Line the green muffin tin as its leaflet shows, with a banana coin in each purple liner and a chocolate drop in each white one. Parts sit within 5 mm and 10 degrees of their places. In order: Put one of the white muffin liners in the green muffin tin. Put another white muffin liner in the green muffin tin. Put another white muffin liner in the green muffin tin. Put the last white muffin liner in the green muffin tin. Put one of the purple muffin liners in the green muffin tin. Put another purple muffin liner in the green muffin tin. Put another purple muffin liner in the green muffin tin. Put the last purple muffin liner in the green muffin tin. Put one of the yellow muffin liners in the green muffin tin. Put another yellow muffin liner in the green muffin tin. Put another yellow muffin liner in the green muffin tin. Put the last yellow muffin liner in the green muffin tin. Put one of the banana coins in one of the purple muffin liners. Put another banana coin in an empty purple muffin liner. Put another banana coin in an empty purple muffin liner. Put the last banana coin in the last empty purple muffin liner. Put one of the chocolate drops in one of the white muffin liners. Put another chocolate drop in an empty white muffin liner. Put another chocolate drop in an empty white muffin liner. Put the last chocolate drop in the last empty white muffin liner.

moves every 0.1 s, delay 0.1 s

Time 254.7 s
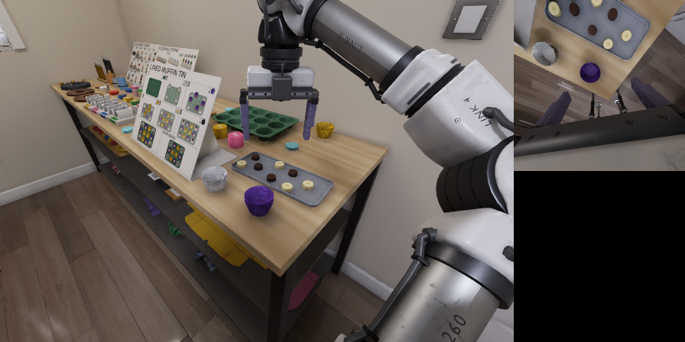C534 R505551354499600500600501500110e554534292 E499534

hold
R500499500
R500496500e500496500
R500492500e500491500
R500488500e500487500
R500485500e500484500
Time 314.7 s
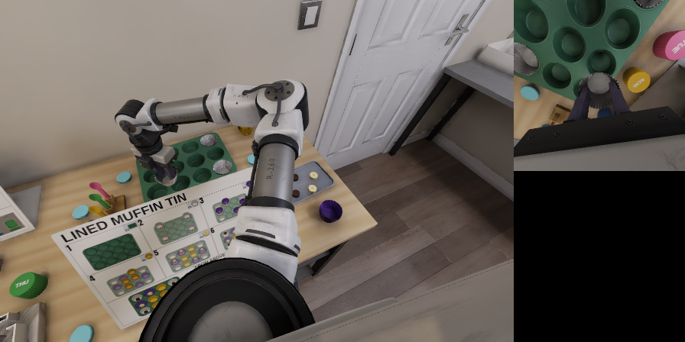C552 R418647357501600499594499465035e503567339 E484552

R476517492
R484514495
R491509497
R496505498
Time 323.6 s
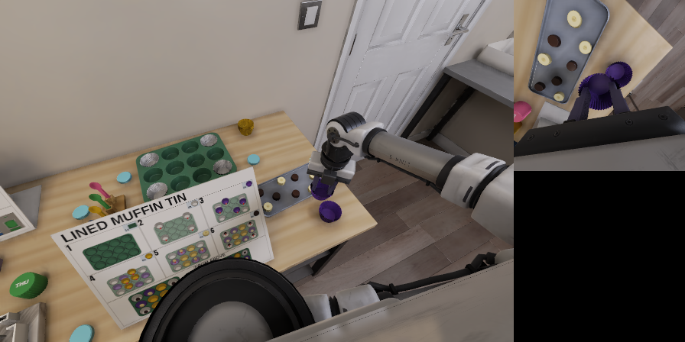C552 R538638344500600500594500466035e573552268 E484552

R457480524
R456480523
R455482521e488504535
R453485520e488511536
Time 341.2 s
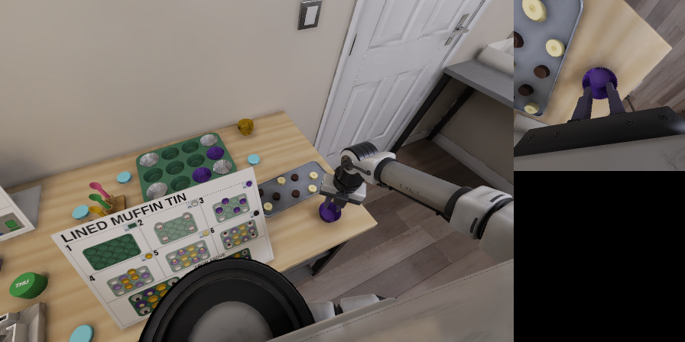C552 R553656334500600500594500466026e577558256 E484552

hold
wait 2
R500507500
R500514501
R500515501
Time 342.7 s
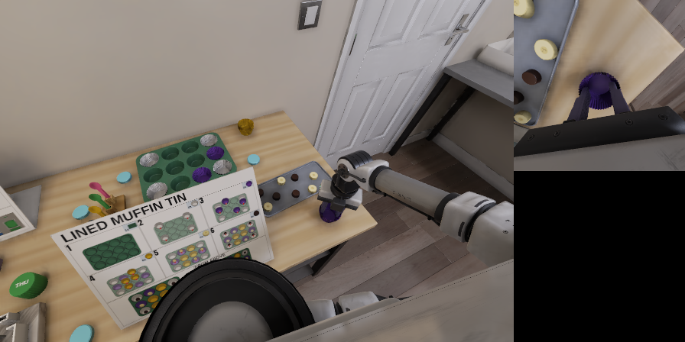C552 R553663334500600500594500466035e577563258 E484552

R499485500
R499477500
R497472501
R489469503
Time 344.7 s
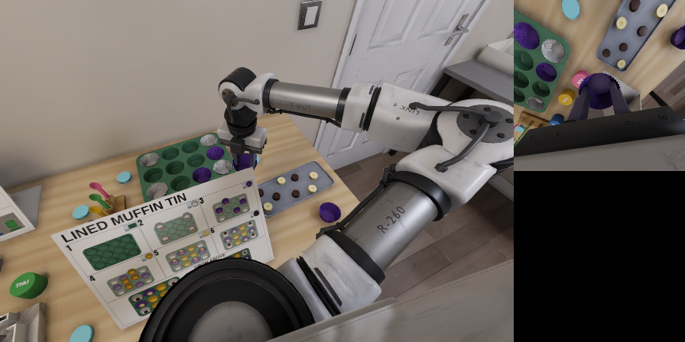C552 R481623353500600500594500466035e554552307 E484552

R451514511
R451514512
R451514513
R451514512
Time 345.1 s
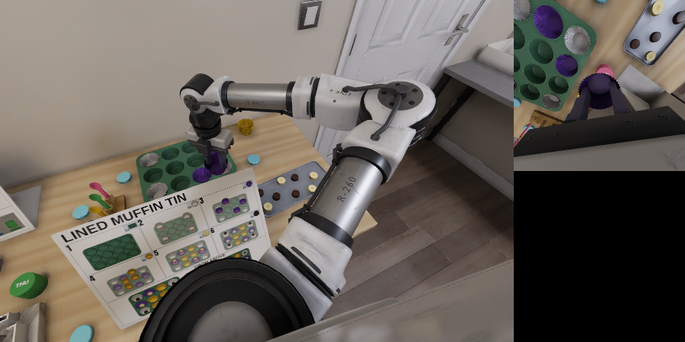C552 R459630358500600499594500466035e537556323 E484552

R451514512501500500500
R450514512
R451514512
R451514512
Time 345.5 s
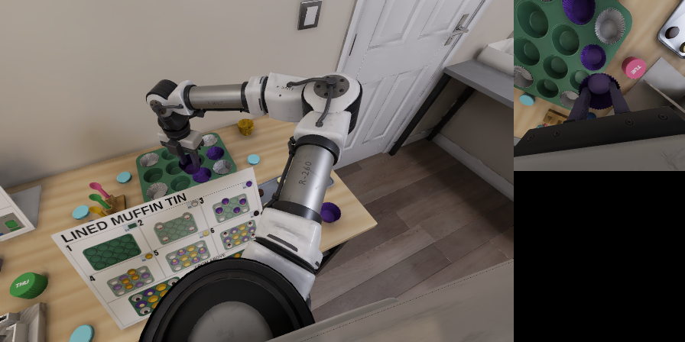C552 R437636363500600500594499466035e517561334 E484552

R451514512
R451514512
R452515512
R457517511
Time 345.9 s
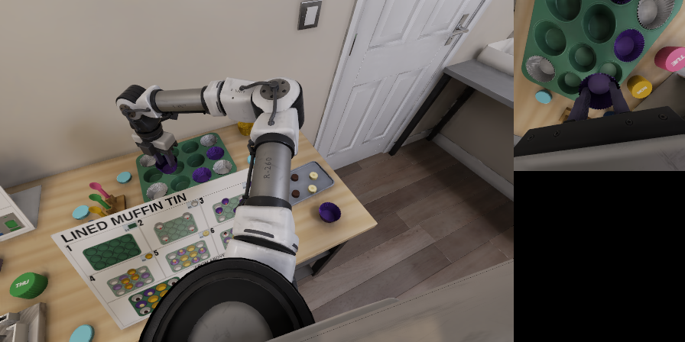C552 R416642369501600500594499466035e496568339 E484552

R464519509
R475517507
R485514505
R492510502
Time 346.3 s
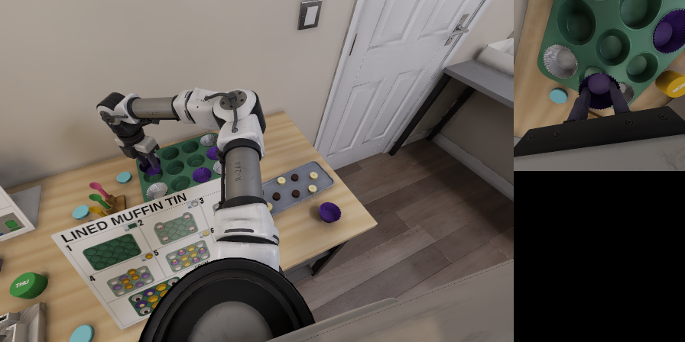C552 R403649372501600500594499466035e485572340 E484552

R495506501
hold
hold
hold
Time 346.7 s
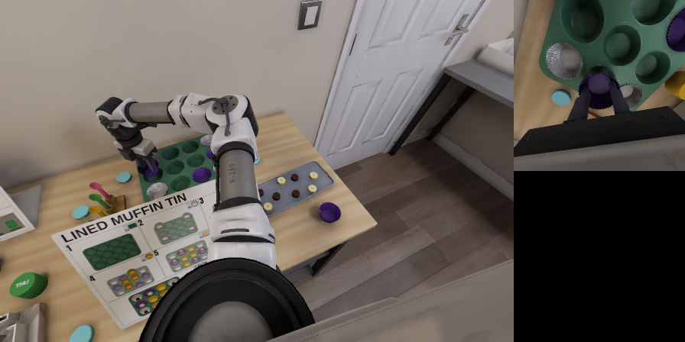C552 R401652373500600500594500466035e482575340 E484552

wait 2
R500506499500500501500
R500513498
R500518499
R499520500
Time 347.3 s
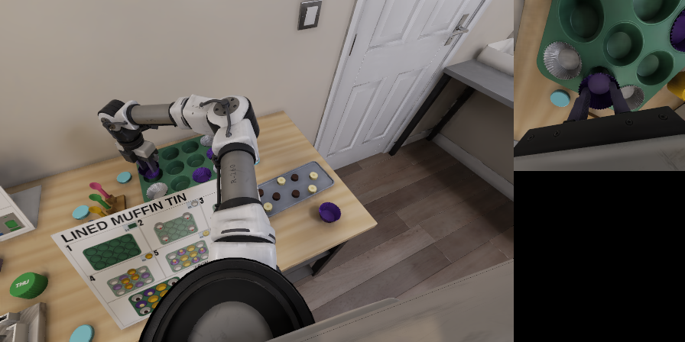C552 R401655372500600500594500466035e482576340 E484552

R500518500
R500513500
R500508500
R500505500
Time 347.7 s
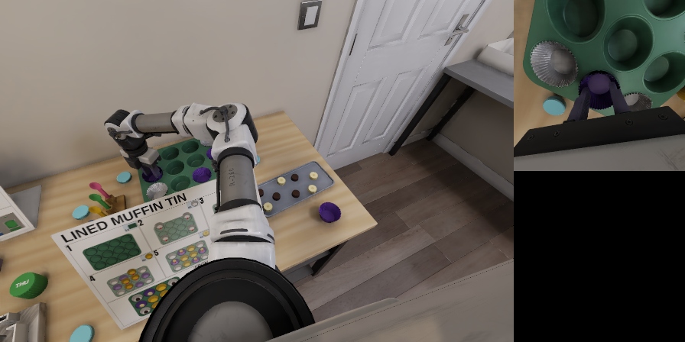C552 R400663372500600500594500466035e481580340 E484552

hold
R500501500
R500500500500500500490
hold
R500500500
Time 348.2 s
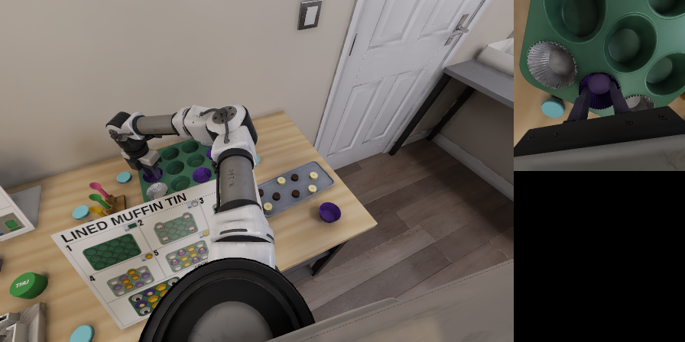C552 R400664372500600500594500466035e481581340 E484552

hold
hold
hold
R500493500
R501485500
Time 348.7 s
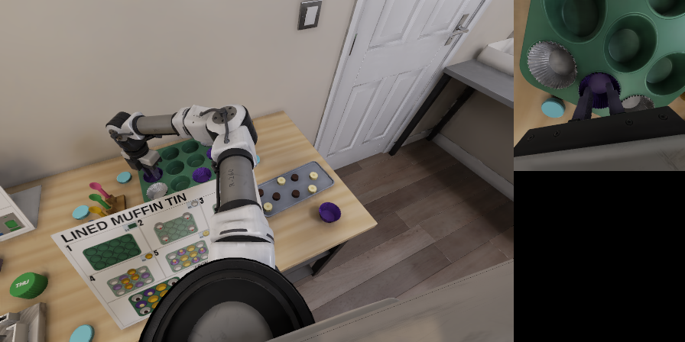C552 R400664372500600500594500466025e481580340 E484552

R504478499
R510475497
R520474495
R530474493
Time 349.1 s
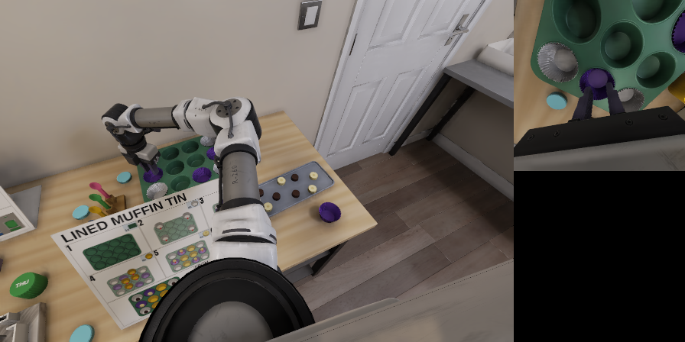C552 R404654372499600500594501466025e488574340 E484552

R539476491
R545479489
R549482488
R549483488
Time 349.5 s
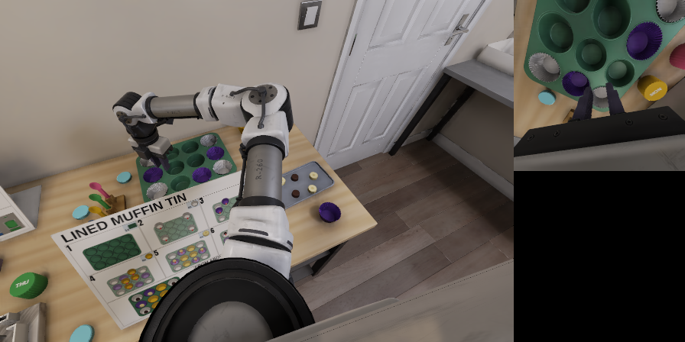C552 R421644367499600501594501466025e507566338 E484552

R549484488
R549484488
R549484488
R549483489
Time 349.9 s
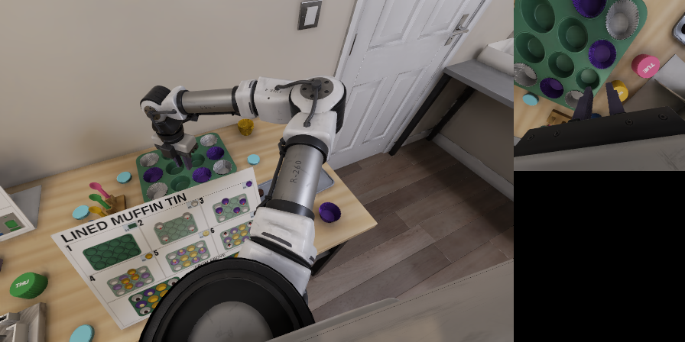C552 R442636362499600501594501466025e528559329 E484552

R549483489
R549483488
R548484488
R548484488
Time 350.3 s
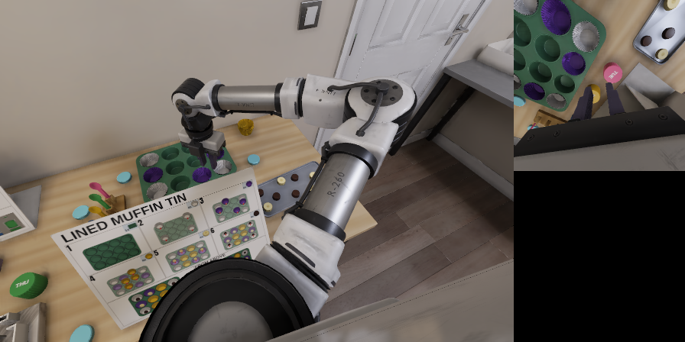C552 R461630357499600501594501466025e542555319 E484552

R548484488499500499500
R549485488
R550488489
R550491488
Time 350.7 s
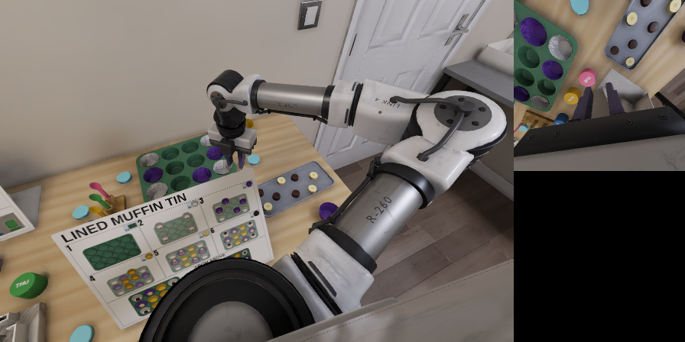C552 R485622351499600500594501466025e560551298 E484552

R550498488
R550506488
R548514489
R546521489
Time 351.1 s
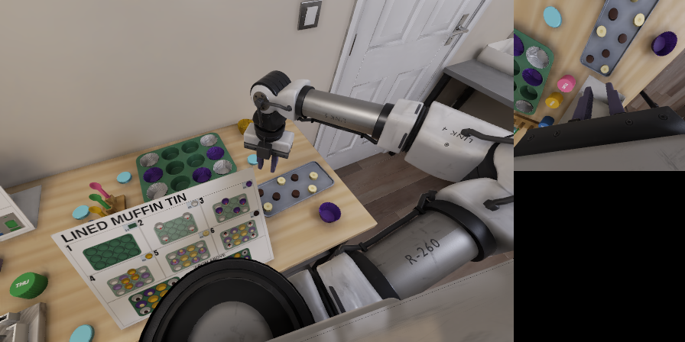C552 R507622346499600500594501466025e571554280 E484552

R544526490
R543528490
R543529490
R543529490
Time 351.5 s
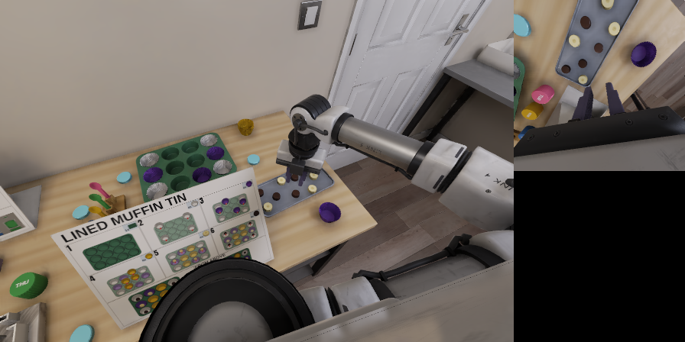C552 R526634341499600500594501466025e576561265 E484552

R542529490
R541529490
R537528491
R530527492
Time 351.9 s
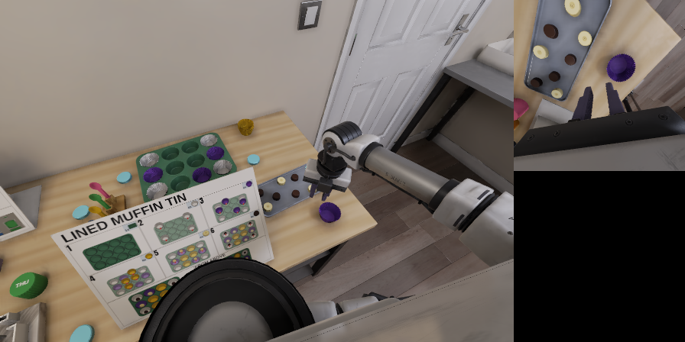C552 R543645337499600500594501466025e578566257 E484552

R521523495
R513518497
R507512499
R503507499
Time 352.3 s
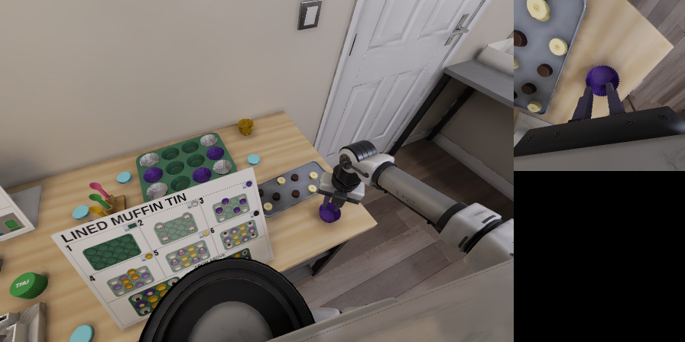C552 R553656334500600500594500466025e579572252 E484552

hold
hold
hold
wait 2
R501507500
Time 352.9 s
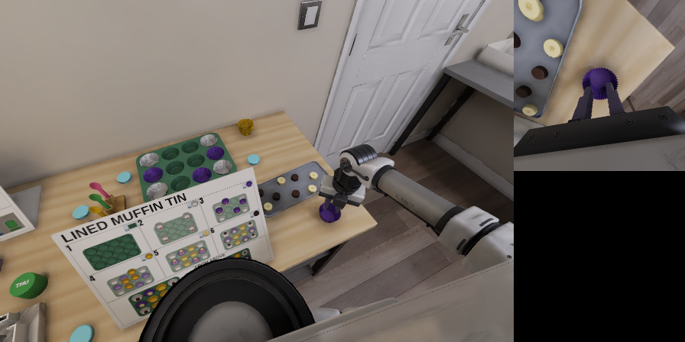C552 R553657334500600500594500466025e579572252 E484552

R501513501
R501515501
R500512500
R500509500
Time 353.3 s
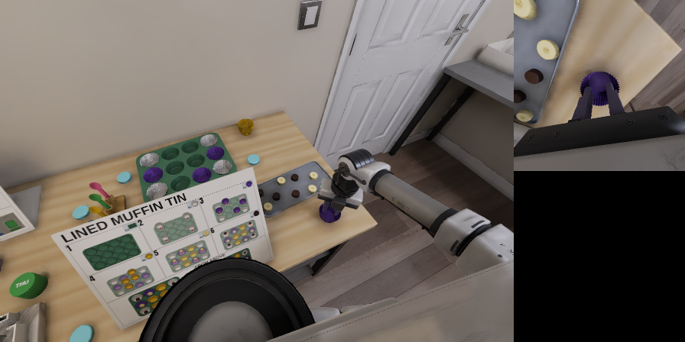C552 R554662334500600500594500466025e579574253 E484552

R500506500500500500511
hold
hold
hold
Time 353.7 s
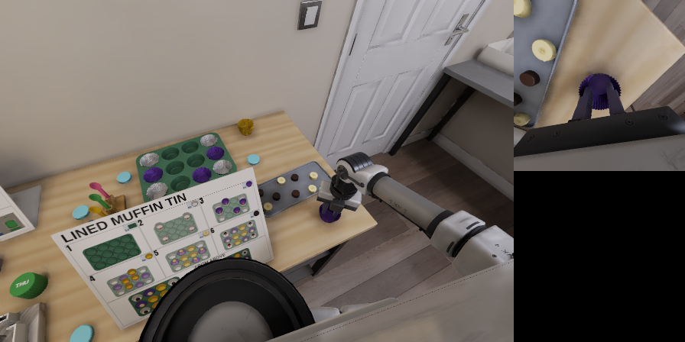C552 R554664334500600500594500466034e579576253 E484552

hold
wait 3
R500493500
R500484500
R499476500
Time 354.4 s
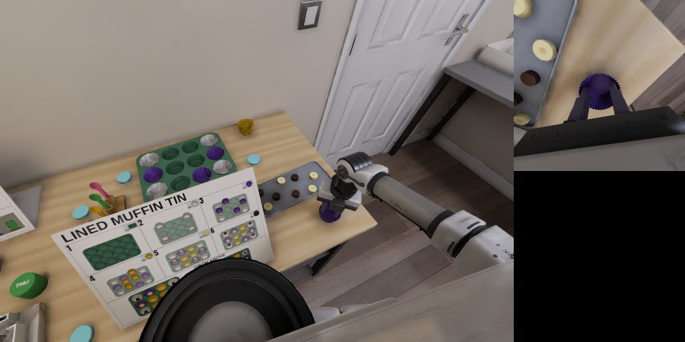C552 R553662334500600500594500466035e579574253 E484552

R497472502
R492467507
R485466514
R473473522500499500500
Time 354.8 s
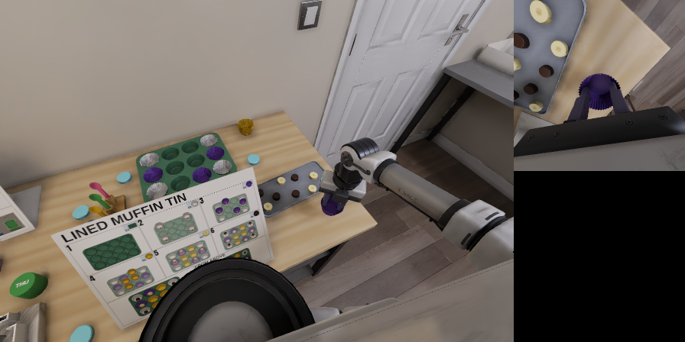C552 R551649336500600500594500466035e578566255 E484552

R464483529500498500500
R459493533500497500500
R457498533500497500500
R455500532500496500500
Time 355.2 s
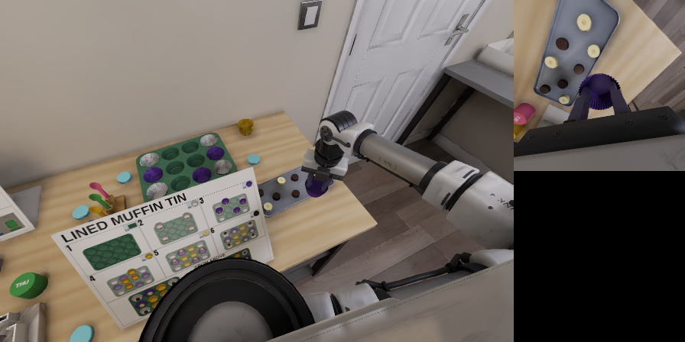C552 R535643349500600500595500469035e575565274 E484552

R455501531500496500500
R454501530500495500500
R454501528500494501500
R453501527501494501500
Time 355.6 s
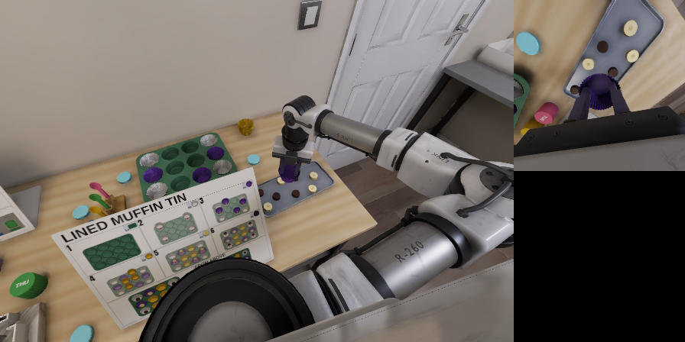C552 R516643363500600499597500476035e566566295 E484552

R453501526501494500500
R452500526501493500500
R451500525500493500500
R451501523500493500500
